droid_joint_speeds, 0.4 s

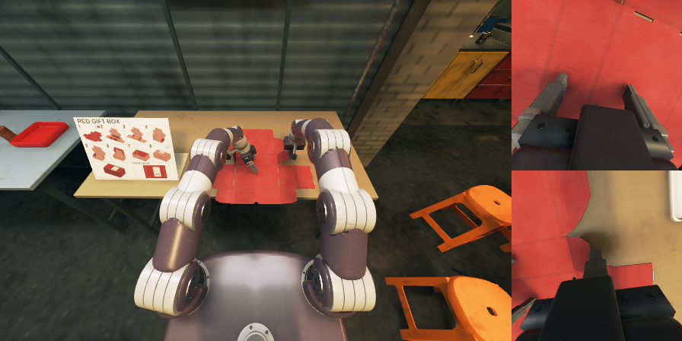R joints -1 46 20 58 -1 37 1, 648 -185 66, 32 0 -95, 0 -100 0, 0. L joints -10 63 10 51 27 52 -86, 611 7 19, 6 -37 -93, -99 -16 0, 94. Torso joints 637. Base. Head 0 51. Camera 14 -2 706, 62 0 -78, 0 -100 0

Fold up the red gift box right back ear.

[-0.09, 0.00, 0.01, -0.01, 0.46, -0.01, -0.18, 1.00, 0.00, 0.00, 0.00, 0.00, 0.00, 0.00, 0.00, 0.00, 0.000, 0.000, 0.000, 0.002, 0.00, 0.00]
